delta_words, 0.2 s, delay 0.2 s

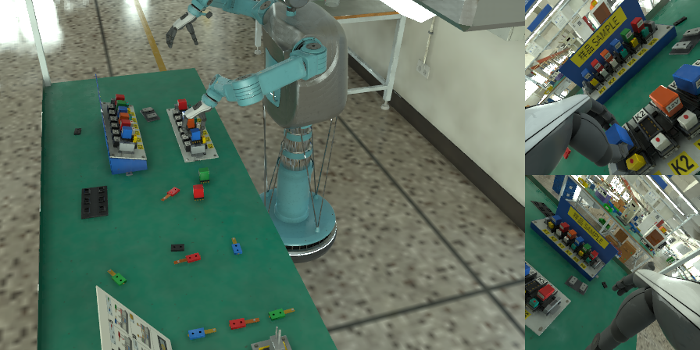R -321 917 2215, 0 100 0, -95 0 -30, 96, tips 15 -11 123, 21 104 124, 4 105 125. L -238 1120 1816, 0 100 -1, 94 0 34, 30, tips 16 -24 124, 22 -68 125, 4 -70 125. Base. Camera 1993, 2 59 81, 100 -3 0

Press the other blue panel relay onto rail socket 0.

R right 0t499499500m500501500 L left 1 down 12 close 15t502475493i499517495m500508498 B500500500
